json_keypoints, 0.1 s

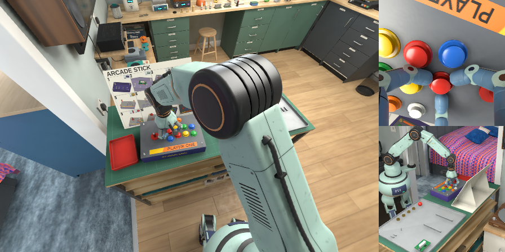R 406 369 61, 0 -4 -100, -14 99 -4, 27, tips 0 -22 133, 18 10 133, -19 11 133. Base. Camera 43 220 673, 56 7 -83, 13 -99 0
{"arm": {"points": [406.0, 373.0, 180.6, 409.7, 345.3, 61.5, 402.9, 391.9, 59.8], "thumb": [0.0, -22.2, 133.4], "index": [18.1, 9.6, 132.9], "middle": [-19.3, 10.6, 132.7]}, "base": [0.0, 0.0, 0.000]}

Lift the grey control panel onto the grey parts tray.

{"arm": {"points": [406.4, 375.7, 186.5, 408.9, 352.0, 67.8, 404.2, 384.2, 65.7], "thumb": [0.0, -2.6, 118.9], "index": [-6.4, -3.4, 111.4], "middle": [5.2, -3.3, 112.2]}}
